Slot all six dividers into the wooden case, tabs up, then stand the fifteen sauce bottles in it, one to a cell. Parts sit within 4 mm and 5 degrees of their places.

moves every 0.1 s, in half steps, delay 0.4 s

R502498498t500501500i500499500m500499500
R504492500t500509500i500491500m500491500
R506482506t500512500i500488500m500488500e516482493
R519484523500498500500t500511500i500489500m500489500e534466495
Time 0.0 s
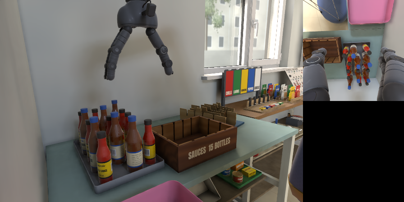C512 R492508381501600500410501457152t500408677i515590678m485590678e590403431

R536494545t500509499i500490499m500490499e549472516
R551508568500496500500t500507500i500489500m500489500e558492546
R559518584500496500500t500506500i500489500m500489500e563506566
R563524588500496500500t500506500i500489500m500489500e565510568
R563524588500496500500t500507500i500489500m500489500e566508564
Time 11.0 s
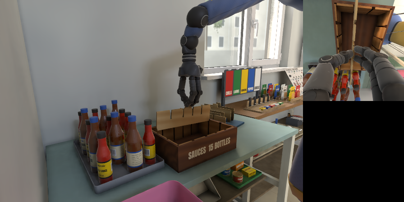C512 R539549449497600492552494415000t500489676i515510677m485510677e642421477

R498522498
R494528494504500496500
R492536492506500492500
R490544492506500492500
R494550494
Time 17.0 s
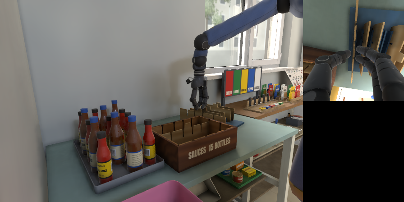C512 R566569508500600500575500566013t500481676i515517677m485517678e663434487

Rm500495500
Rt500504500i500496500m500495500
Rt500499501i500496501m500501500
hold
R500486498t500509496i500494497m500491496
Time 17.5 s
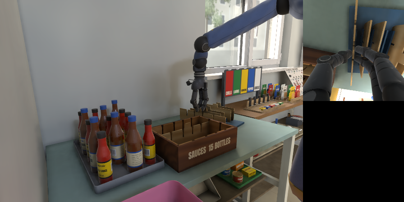C512 R566570508500600500575500566003t500486676i515512678m485511678e664435488

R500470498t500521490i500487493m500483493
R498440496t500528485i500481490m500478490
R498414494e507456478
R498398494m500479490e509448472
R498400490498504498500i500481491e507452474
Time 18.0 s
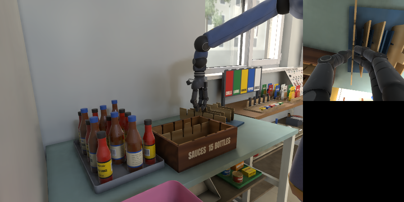C512 R567568508500600500575500566000t500487676i515510678m485509678e664434487

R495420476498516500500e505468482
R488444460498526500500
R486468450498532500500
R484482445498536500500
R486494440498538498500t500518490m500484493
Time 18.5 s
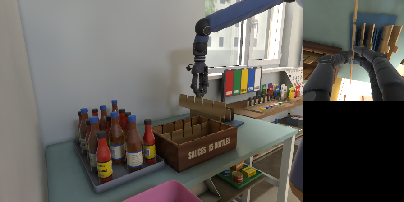C512 R566545505500600500578500562000t500488676i515509677m485509678e668421481

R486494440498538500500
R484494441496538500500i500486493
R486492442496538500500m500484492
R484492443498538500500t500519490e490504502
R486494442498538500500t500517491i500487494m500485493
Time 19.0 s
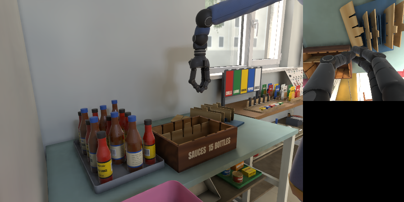C512 R562540492499600499594501534000t500495673i515504675m485503676e668421480

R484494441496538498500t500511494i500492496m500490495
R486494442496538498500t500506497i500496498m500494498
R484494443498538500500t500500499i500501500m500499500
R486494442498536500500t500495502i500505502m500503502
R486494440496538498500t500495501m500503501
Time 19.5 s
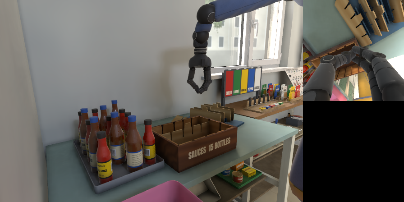C512 R559539477499600497600501499000t500495673i515504676m485503676e665422481

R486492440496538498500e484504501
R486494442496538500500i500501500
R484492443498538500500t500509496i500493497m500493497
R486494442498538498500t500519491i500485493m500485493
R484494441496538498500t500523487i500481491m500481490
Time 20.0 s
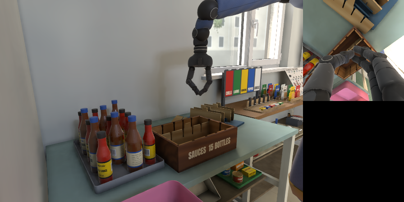C512 R555538462499600496594500465000t500490675i515509677m485506677e661423481

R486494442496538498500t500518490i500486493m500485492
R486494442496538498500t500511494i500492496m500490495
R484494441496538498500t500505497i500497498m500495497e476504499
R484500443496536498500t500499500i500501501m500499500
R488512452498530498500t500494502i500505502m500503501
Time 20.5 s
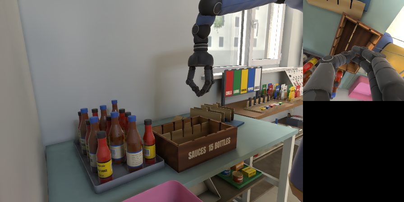C512 R552537448498600494576498435000t500495673i515504675m485503676e656425482

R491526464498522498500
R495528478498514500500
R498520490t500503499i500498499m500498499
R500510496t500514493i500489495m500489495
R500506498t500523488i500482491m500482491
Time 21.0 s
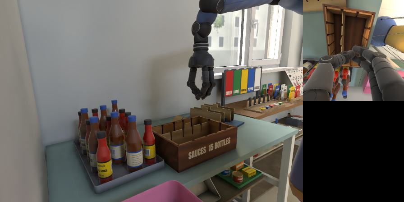C512 R548539435498600493554495416000t500491674i515508677m485505677e648427482

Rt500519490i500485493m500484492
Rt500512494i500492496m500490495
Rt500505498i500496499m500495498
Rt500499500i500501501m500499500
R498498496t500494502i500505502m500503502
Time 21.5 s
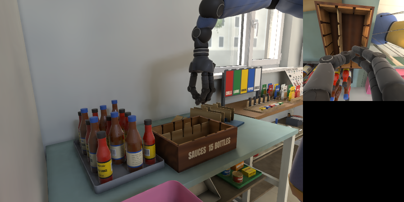C512 R548543434497600493552495415000t500495672i515504675m485503676e648430483

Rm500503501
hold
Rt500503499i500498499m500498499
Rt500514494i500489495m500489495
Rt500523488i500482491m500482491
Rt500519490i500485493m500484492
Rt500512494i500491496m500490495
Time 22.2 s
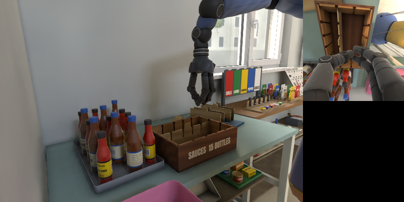C512 R548543434497600493552495415000t500489675i515509677m485507677e647430483

R498500504500496500500t500508495i500494497m500493496
R499502514500492502500t500496499i500505500m500504499
R499504532498484506500t500483503i500516503m500517502
R500506552496474510500t500479504i500519503m500521503e551518518
R500506564494466512500t500483504m500517503e559522520
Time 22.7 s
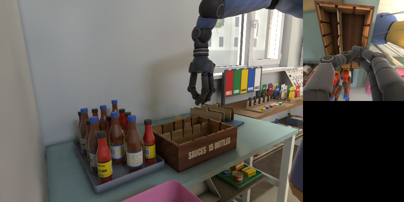C512 R548543434497600493552495415000t500495673i515504675m485504676e648430483

R499506568497464514500t500492501e559526520
R499508568497464514500t500498500m500502500e555528518
R499508570499464516500e553528516
R499508570499466516500t500501501i500499500e549526514
R499508570499466516500i500499500e545524512
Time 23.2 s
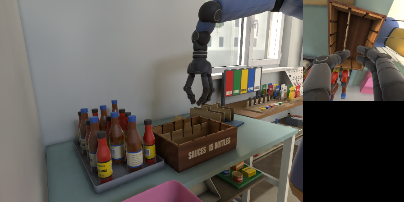C512 R548545446492599488569497428025t500475676i515522678m485523679e659434487

R499508570501466516500
R499508568501466518500t500501500m500499500
R499508568501466518500
R499508568503466518500
R499508570503466520500
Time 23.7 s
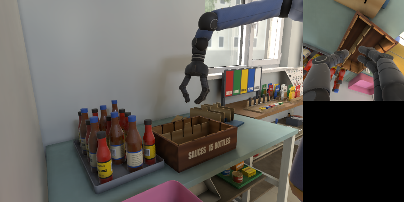C512 R547547465483597481588506454026t500475677i515523678m485524679e670440490

R499508570503466520500e522518505
R499506568503468520500
R499506568505468520500
R499508570505468520500
R499510570505468522500
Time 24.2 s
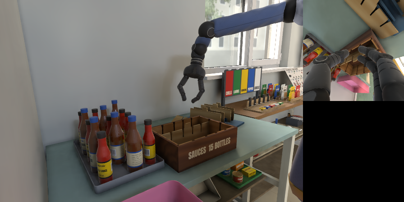C512 R547550484474593474596522483025t500475677i515523678m485523678e677445492

R499508568507468522500
R501508568507470522500
R499508568507470522500
R499514568509470522500
R497526570509470524500
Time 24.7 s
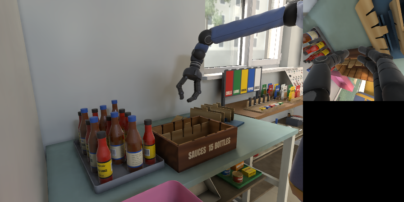C512 R546553503466588468591540513025t500476677i515523678m485523678e679450493

R497538568509472524500
R498546562509474522500
R500546550509480518500
R499538534507486514500
R501524520504492508500
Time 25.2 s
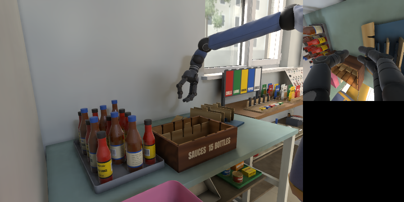C512 R546558522458583462573555539025t500476677i515523678m485523678e676456495

R498512508502496504500
hold
hold
hold
R500496498
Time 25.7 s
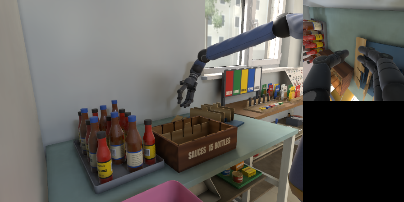C512 R546568532454579459559562552025t500476677i515523678m485523678e673462497

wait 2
R500496498
hold
R500496498
R500496498
hold
R500500498
R500512496
R500526494
R498542494
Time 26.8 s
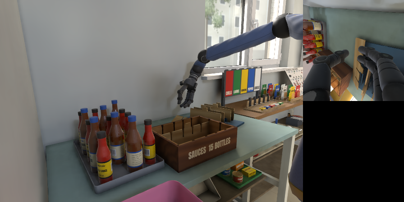C512 R546568533454579459559562552025t500476677i515523678m485523678e673462497

R498552494
R500556494
R500552492
R500544492
R496530494
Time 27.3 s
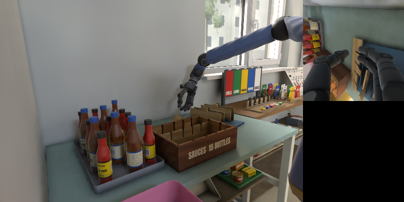C512 R545576532454579459559562552025t500476677i515523678m485523678e672467498

R490516488
R483506483
R483498483
R485496487
R492496492
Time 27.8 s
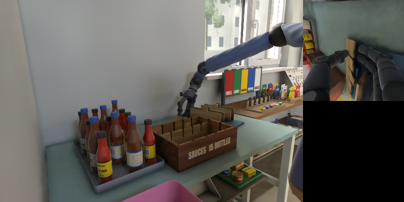C512 R545587531454579459559562552025t500476677i515523678m485523678e670473499

hold
Rt500505500i500495500m500495500
Rt500506500i500494500m500494500
Rt500506500i500494500m500494500
Rt500506500i500494500m500494500
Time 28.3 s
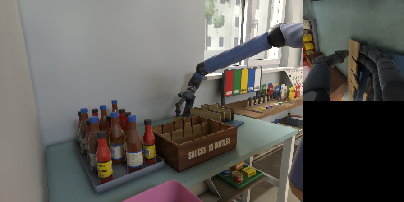C512 R542587528454579459559562552025t500476677i515523678m485523678e669473499

Rt500506500i500494500m500494500
Rt500506500i500494500m500493500
Rt500506499i500494499m500493499
Rt500506499i500493499m500496499
Rt500506497i500495498m500494497
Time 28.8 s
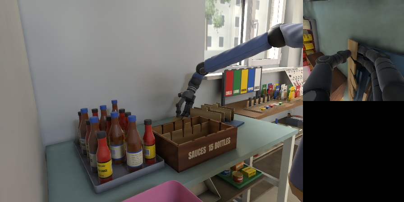C512 R542587528454579459559562552008t500484677i515515679m485515679e669473499

Rt500516492i500488494m500487494
Rt500525486i500481490m500480490
Rt500527485i500480490m500478490
hold
Rm500479490
hold
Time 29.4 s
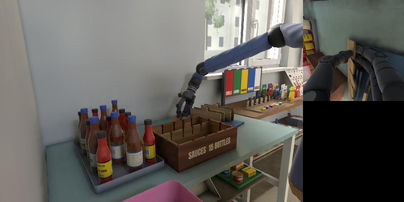C512 R542587528454579459559562552000t500488676i515511678m485511678e669473499

hold
hold
hold
R498500496
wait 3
R500490496
R500478496
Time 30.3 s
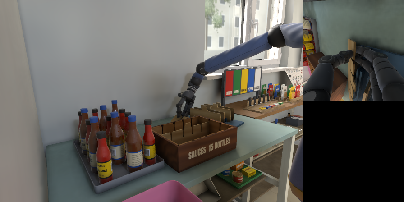C512 R542587528454579459559562552000t500489676i515510678m485511678e669473499

R500468498
R498462498502498498500
R498458494508498492500
R498454492513500485500
R498454490517500479500e457426482
R498460490517500477500
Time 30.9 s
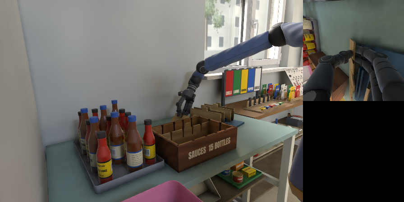C512 R542583528454579459559562552000t500489676i515510677m485510678e670470499

R496460488519500477500
R496462490519500477500e447448480
R498462490519500477500e449464484
R498462488519500475500e443462480
R498460488519500477500
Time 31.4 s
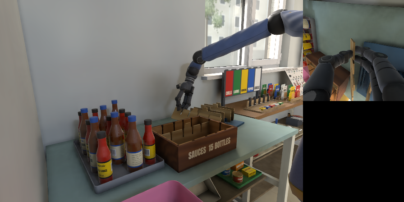C512 R542573527466589470566545560000t500489676i515509677m485510678e661452494

R496462488519500477500e437460474
R496462488519500475500e437474478
R496466488517500477500
R498470492513500481500
R500480492509500486500
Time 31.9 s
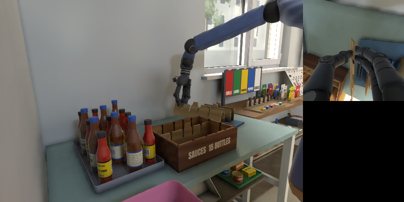C512 R542564525484598487573520565000t500489676i515509677m485510678e650440488

R498488494506500492500
hold
R500498498
hold
R500494496
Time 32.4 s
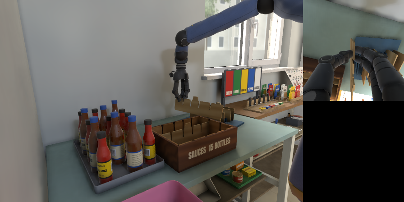C512 R542557524499600500575501566000t500489676i515509677m485510678e640433483

R498484496
R500468496
R500446494
R502432488498506500500
R507440472498518498500i500482493
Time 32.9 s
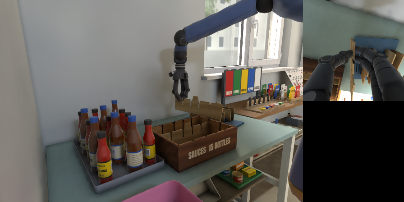C512 R542557524500600500575500566000t500489676i515509677m485510678e639432483

R516462455498528498500
R520482447496534498500
R520492443496538498500
R520498441496538498500
R520498441496538498500
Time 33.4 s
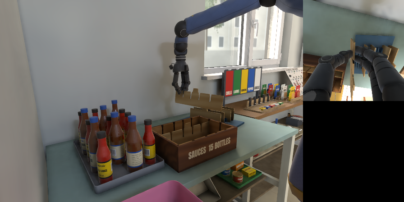C512 R543544520500600500580500560000t500489676i515510677m485510678e644426480

R520498439494538498500
R520498439494538498500e526510509
R520498441494538496500
R520498441496538496500
R520500439496538496500
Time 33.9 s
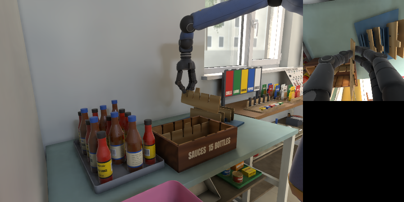C512 R549543506500600497596501529000t500489676i515509678m485510678e654428483

R520498439494538496500
R520498441494540496500e522504503
R520498441496538496500e518482491
R520498439496538496500e518484493
R520498439496538496500e522500501
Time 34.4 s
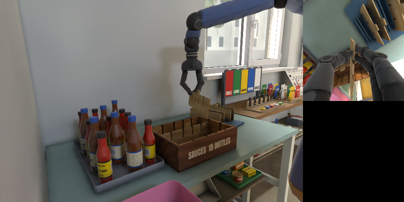C512 R555543491501600494600499495000t500489676i515509678m485510678e661430485

R520498441494538496500e522514509
R520500443494538496500e520516509
R520498441496538494500
R520498439496538494500
R520498439496538494500
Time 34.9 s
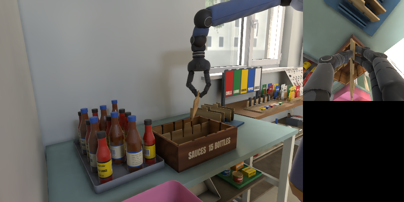C512 R560544475501600491592496460000t500489676i515509678m485510678e666427484

R520498441496538494500
R520500441496538494500
R518504441496538496500e516516507
R516516449496532496500
R513528461496524496500
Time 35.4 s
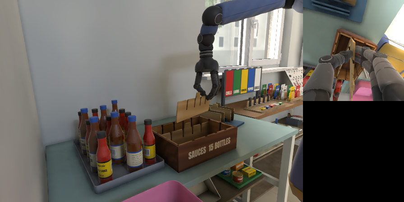C512 R566544460502599488572490431000t500489676i515509678m485510678e670430485

R507530478496514498500
R502522492
R500510496
R498504496
hold
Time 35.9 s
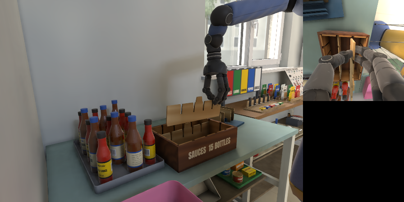C512 R570548448502599485550486414000t500489676i515510678m485510678e671435488

hold
hold
R500504498500498500500
R498512496498498498500
R498514496498498498500
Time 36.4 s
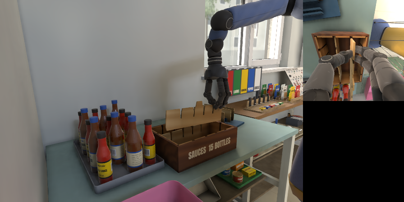C512 R570551448502599484549485414000t500489676i515510678m485510678e671437489

R498512498
R500512498
R500514498
R500516498
R500518498e498510504
R502520498
